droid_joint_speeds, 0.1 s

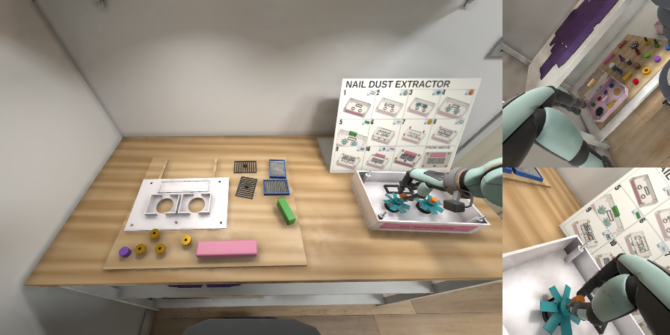R joints 31 106 -42 114 90 -32 29, 460 -421 875, 0 0 -100, 98 22 0, 3, tips 14 28 104, 13 49 106, 6 37 53. L joints -37 25 -17 81 39 9 -22, 70 331 469, 0 0 -100, -100 0 0, 81, tips 13 10 103, 18 -89 104, 3 -89 105. Torso joints 195. Base. Head 0 38. Camera 173 -1 1312, 66 0 -75, 0 -100 0

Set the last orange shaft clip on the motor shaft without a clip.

[-0.02, 0.00, -0.01, -0.01, -0.01, 0.03, -0.02, 1.00, 0.000, 0.000, 0.000, 0.000, 0.000, 0.000, 0.000, 0.000, 0.000, 0.00, 0.00, 0.00, 0.00, 0.00, 0.00, 0.00, 0.00, 0.000, 0.000, 0.000, 0.000, 0.000, 0.000, 0.000, 0.000, 0.000, 0.000, 0.000, 0.000, 0.00, 0.00, 0.00]
